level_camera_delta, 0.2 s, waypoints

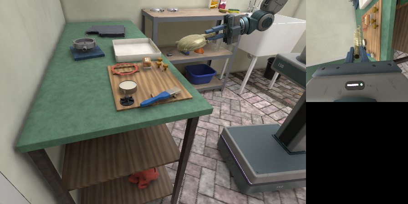R 237 191 727, -96 26 -13, 25 97 4, 18. Base. Camera 1195, 2 60 80, 100 -3 0

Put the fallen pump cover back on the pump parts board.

R467524479499493512482 B500500500
